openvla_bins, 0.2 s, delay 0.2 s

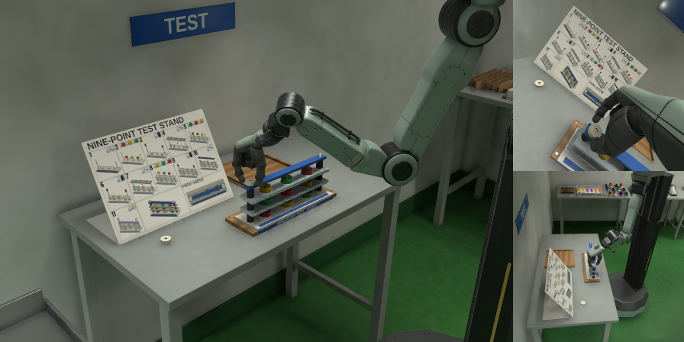R -17 21 1604, 0 90 43, -71 -30 63, 16, tips 12 33 150, 29 81 151, 8 53 84, -14 50 75. Base. Camera 863, 0 -90 -43

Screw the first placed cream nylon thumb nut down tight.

128 128 128 128 128 128 0 134 134 128 124 122 127 128 128 128 128 128 128 128 128 128
